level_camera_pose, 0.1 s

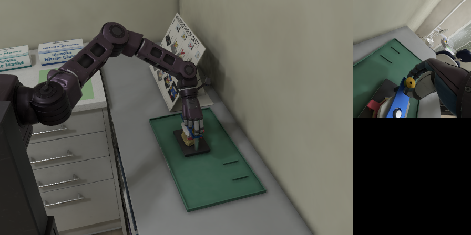R 45 797 1069, 1 100 0, 20 -1 -98, 23, tips 12 21 104, 20 56 106, 4 56 106, -8 34 48, -18 34 44. Base. Camera 903, -2 57 82, 100 3 0
R511699517501600500520499402023t500500500i500500500m500500500r500500500l500500500 B500500500

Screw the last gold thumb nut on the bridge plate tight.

R511699517501600500556499417031t500494500i499505500m500504500
